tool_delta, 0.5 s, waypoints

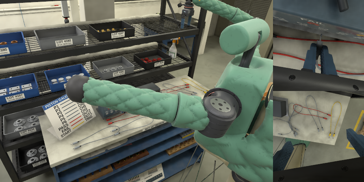R 392 404 1565, 0 100 0, 60 0 80, 110. L -67 910 1124, -17 94 29, 85 0 52, 11. Camera 957, 2 55 84, 100 -3 0

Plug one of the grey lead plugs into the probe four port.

R500500500500500500500 L500501501500500500489
